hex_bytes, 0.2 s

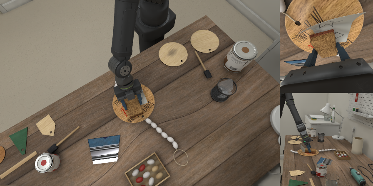R -69 779 253, 14 92 -37, 93 0 36, 63. Camera 811, -4 93 37, 100 5 0

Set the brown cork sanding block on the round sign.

800800800800800800340
